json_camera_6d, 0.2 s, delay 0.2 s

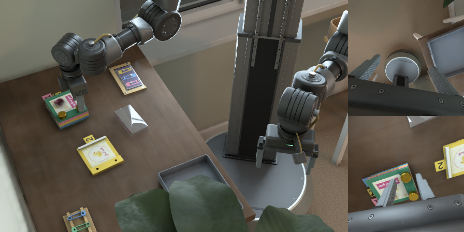R -296 -43 1581, 1 69 72, 42 65 -63, 44. L 273 124 1266, 1 69 72, -98 -13 13, 110. Base. Camera 1181, -1 -69 -72
{"right": {"position": [-0.296, -0.043, 1.581], "rotation": [0.906, -0.308, 0.290, 0.423, 0.650, -0.631], "gripper": 0.044}, "left": {"position": [0.273, 0.124, 1.266], "rotation": [-0.186, 0.711, -0.678, -0.983, -0.129, 0.135], "gripper": 0.110}, "base": [0.000, 0.000, 0.000]}

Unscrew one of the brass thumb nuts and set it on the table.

{"right": {"position": [-0.296, -0.036, 1.590], "rotation": [0.959, -0.211, 0.190, 0.284, 0.689, -0.667], "gripper": 0.015}, "left": {"position": [0.273, 0.124, 1.266], "rotation": [-0.186, 0.711, -0.678, -0.983, -0.129, 0.134], "gripper": 0.110}, "base": [0.000, 0.000, 0.000]}
